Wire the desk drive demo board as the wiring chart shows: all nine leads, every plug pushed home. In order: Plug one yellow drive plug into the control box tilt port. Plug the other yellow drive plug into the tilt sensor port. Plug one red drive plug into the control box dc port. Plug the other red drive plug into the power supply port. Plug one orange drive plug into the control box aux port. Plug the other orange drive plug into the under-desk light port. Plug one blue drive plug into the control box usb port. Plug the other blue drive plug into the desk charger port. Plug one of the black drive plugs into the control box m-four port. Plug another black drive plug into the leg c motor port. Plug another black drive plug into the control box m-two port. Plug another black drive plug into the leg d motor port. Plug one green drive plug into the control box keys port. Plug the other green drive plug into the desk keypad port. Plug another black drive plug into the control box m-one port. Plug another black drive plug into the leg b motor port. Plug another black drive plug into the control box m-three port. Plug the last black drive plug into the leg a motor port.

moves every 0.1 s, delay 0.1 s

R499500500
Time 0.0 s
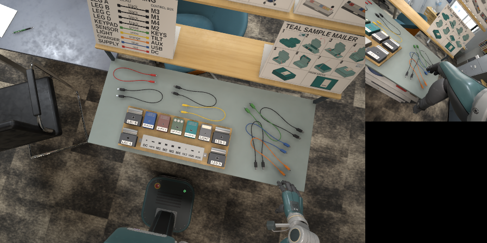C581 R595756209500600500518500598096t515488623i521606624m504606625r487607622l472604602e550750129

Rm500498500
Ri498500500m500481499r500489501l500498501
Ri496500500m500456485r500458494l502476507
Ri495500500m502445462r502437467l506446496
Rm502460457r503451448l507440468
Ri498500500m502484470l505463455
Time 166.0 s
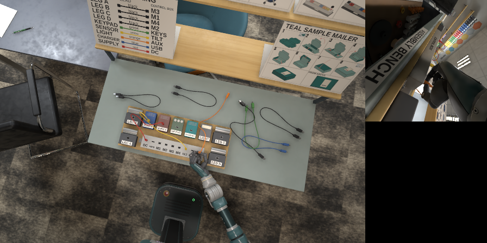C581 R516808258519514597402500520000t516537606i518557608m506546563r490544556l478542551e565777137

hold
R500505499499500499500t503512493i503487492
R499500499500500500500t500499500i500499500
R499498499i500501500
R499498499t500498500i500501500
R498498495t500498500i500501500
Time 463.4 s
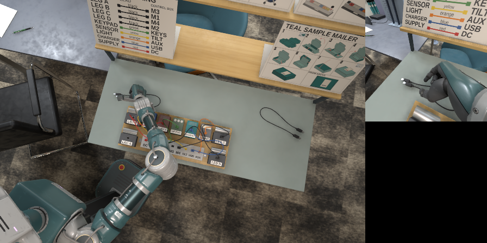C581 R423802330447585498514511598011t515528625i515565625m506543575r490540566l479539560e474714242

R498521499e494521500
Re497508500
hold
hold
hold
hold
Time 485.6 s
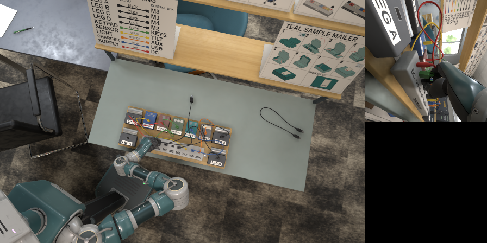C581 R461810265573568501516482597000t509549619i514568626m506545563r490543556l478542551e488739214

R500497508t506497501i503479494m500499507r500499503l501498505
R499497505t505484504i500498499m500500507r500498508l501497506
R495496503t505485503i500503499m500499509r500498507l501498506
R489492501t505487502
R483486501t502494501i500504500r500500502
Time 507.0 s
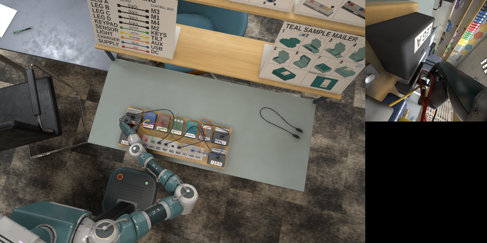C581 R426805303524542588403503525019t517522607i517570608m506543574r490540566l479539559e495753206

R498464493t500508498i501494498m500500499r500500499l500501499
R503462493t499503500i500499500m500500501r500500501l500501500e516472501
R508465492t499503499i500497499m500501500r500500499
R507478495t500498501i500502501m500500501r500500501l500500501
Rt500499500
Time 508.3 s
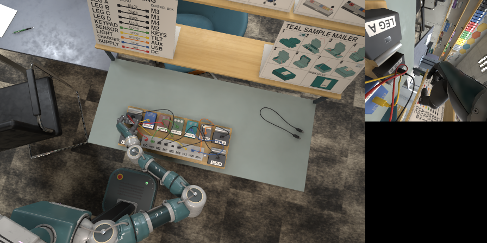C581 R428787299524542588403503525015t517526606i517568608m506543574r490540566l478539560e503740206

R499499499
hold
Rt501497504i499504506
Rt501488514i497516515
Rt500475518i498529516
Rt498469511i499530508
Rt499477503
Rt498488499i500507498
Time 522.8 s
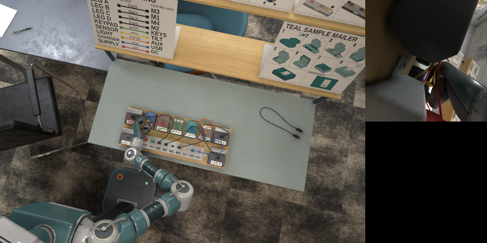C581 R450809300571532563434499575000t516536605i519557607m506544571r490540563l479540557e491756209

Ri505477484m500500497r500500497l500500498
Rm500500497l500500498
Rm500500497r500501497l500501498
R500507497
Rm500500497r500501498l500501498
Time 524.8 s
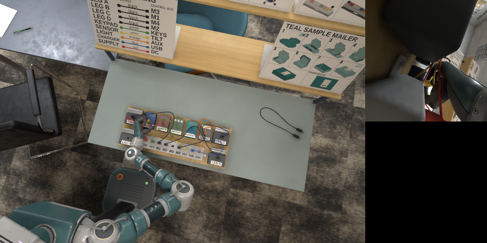C581 R450809300571532563434499575011t517528608i518566608m506543573r490541563l479539558e492756209

R496479497t500498498i500499500r500500502e506492502
R496473496m500501500r500500502e508489502
R496468497t500502499i500497500m500500498e509487501
R496463498t500503500e508487501
R498462498e509486501
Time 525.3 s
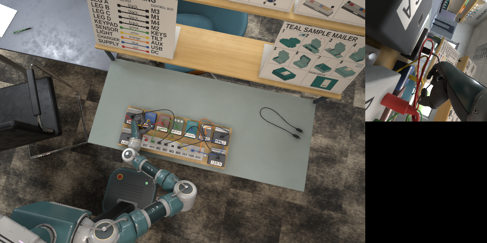C581 R448798299571532563434499575015t518525606i517567608m506544575r490541566l478539560e495751209

R499465499
R499478499
hold
R498499500
hold
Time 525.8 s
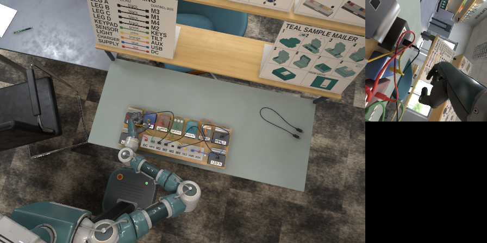C581 R448784298571532563434499575012t518528606i517566608m507543574r490541566l479539560e498746210

hold
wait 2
Rt500499501i500501502
Rt500494509i498509511
Rt501479517i497524517
Rt501468515i498531513
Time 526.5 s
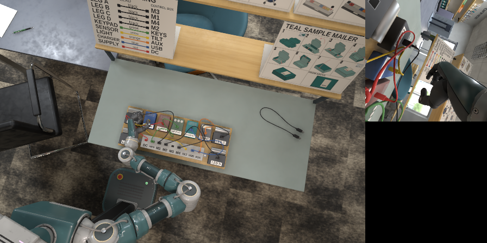C581 R448784299571532563434499575019t518524612i516572616m506543574r490541566l479539560e498747210

Rt499468507i500525505
Rt497481500i501515499
Rt497492499
hold
Rt499499500
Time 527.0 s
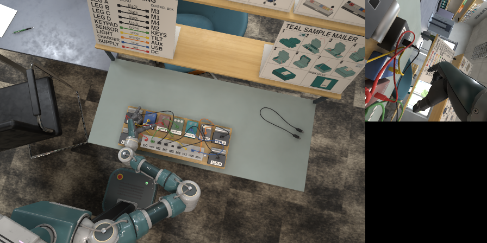C581 R448785299571532563434499575071t516488623i515605624m506543574r490541566l479539560e498747210

hold
R499496499t500505501i500489502
R499491499t500511502i500484502
R499490499t500514501i500485501
R499494499t500511501i500489500
Ri500489500
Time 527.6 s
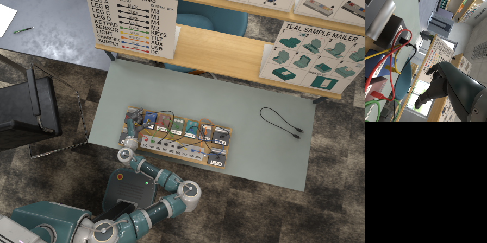C581 R448782299571532563434499575052t515499625i515589626m506543574r490541566l479539560e498746210

Ri500489500
Rt500502498i500489500
Rt500506499i500488500
Rt500509500i500489500 B500499499
Rt500510500i500494500 B502495497
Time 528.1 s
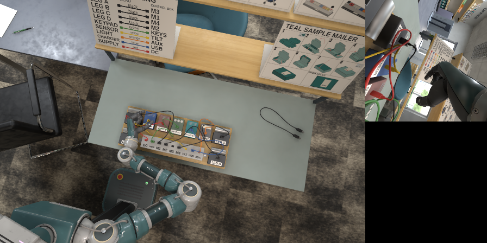C581 R448782299571532563434499575034t515508625i515571626m506543574r490541566l479539560e498746210

Rt500511500i500496500 B503489494
Rt500510500 B505482491
Rt500511500 B506476488
Rt500504499i500495498 B508470485
Rt501515496i502484495m500500498r500500498l501501498 B509465482
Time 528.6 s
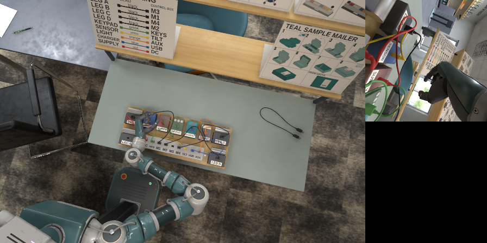C581 R458782297573532561436499577017t515522625i515566626m507543574r490541566l479539560e506745207

Rt500504500i500501500m499500500r500499500l501500500 B511460480
Rt500508498i501496499m500500499r500500499l500500499 B512457478
Rt499497501i499509502m500500501r500500501l500500501 B512453476
Rt499497501 B512450474
B513447473
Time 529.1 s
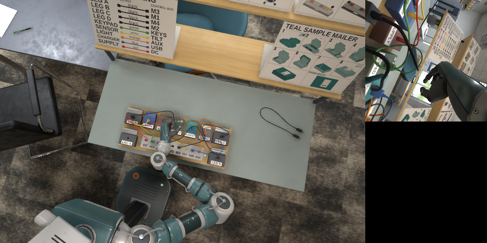C581 R493782291577532555443499582006t515531623i516561624m506543574r490540566l479539559e530745198

B514446472
B514445472
B514445472
B514446473
B513448473
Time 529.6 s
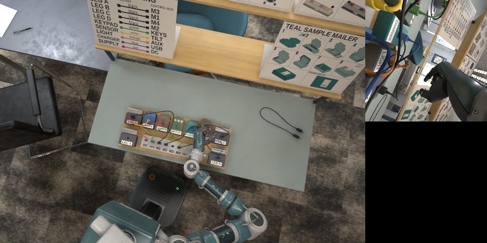C581 R533782280583532547451499587011t515528624i516565625m506543574r490540566l479539560e561746184

B513450474
B512453476
B511457478
B510461480
B509466482
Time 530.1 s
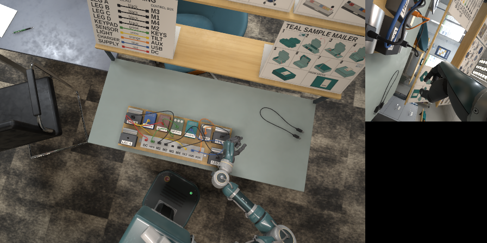C581 R568782266586532539459499591011t515528624i516565625m506543574r490540566l479539560e587746168

B508471485
B506476488
B505482491
R498499500 B503489494
hold
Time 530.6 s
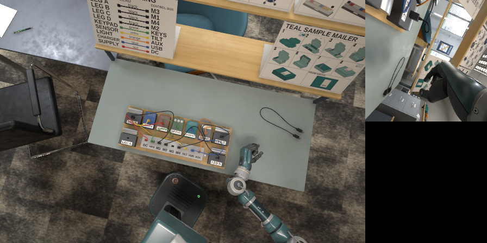C581 R585782258588532535463499593011t515528624i516565625m506543574r490540566l479539560e601746158

hold
hold
hold
hold
R520499508499505505500
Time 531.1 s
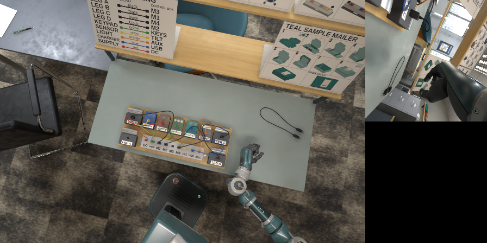C581 R585781258588532535463499593011t515528624i516565625m506543574r490540566l479539560e602746157

R540498517497510511500
R554496524497516517500
R558496525497520521500e506484518
R558495525498522524500
R557495524500523526500
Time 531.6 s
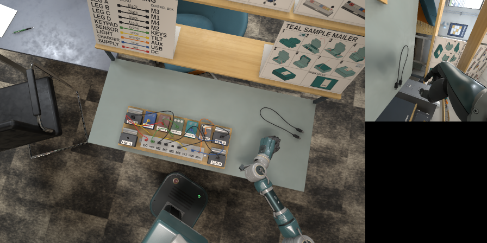C581 R609782267582556511489497599011t515528624i516565625m506543574r490540566l479539560e604741162

R557496523503524526500
R557499522505524525500
R555510521507523524500
R550524518509521521500
R535542512508517516500
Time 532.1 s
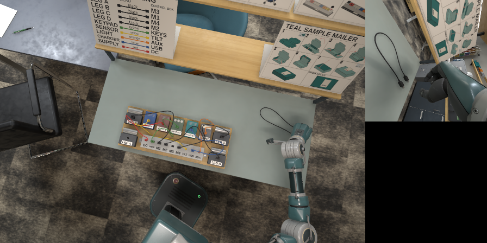C581 R636783277552585489529495596011t515528624i516565625m506543574r490540566l479539560e603737177

R519554506507513511500e483515522
R506553501504507506500
R500543498
R497525498
R497510499
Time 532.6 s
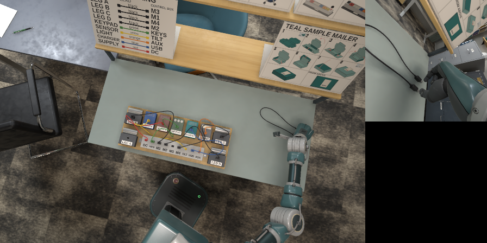C581 R646807281532594489548494587011t515528624i516565625m506543574r490540566l479539560e596744187

hold
hold
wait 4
R498498499
hold
R498499499
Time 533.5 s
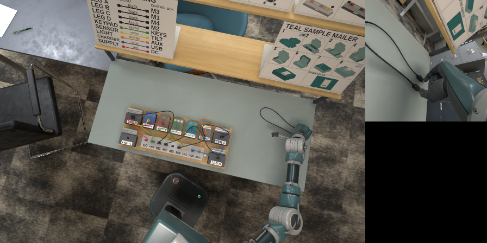C581 R646809281533594489548493588011t515528624i516565625m506543574r490540566l479539560e595745187

hold
R502506498
R510518496501501500500
R512526496
R507526497
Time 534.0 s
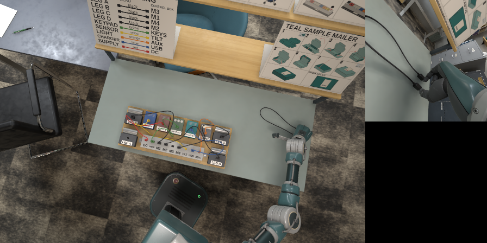C581 R648813280533594489548493587011t515528624i516565625m506543574r490540566l479539560e593746189

R501520498
R499512498
R498505499
hold
Rt501500500
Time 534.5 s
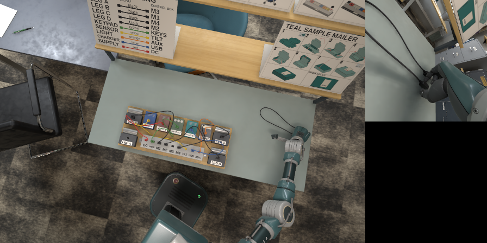C581 R650822280533594490549493587011t514528624i516565625m506543574r490540566l479539560e589748194

hold
Rt502500500
R499500499t501505500i500497500
R499499499
R499498499i500497500
Rt501505500i500496500
hold
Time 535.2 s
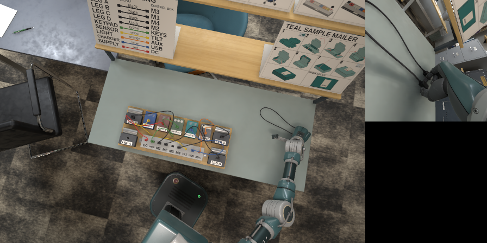C581 R651822280533594489549493587006t514532624i516562625m506543574r490540566l479539560e589748194

Rt500504500i500496500
Rt500501500i500499500
Rt501506498i501494498m500500499r500500499l500500499
Rt501511496i502489496m500500497r500500497l500500497
Rt501514495i502487495l501500497
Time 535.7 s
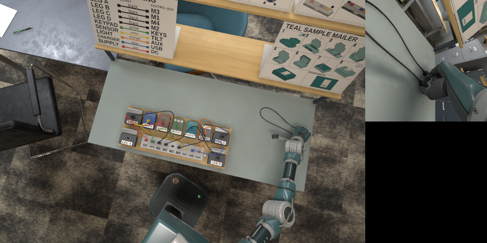C581 R651821280533594489549493587001t515535624i516559625m506543574r490540566l479539560e589748193

R494499496m500500497r500500497
R488498491500498500500t502513496m500500497r500500497l501501497
R482498486500493500500m500500497
R478498483500487500500m500500497r500500497l500500498
R474499480500481500500m500500497r500501497l500500498e518498460
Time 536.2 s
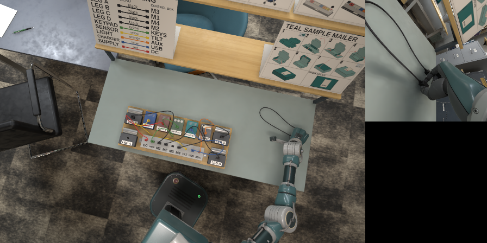C581 R648821278533594490547493588000t515536624i516558625m506544570r490540561l479540555e592750186

R471499478500475500500e519492458
R471499477500471500500m500500497r500501497l500501498e519486461
R472499478500469500500e518480469
R475499481500471501500
R479498484500475501500m500501498r500501499l500501499
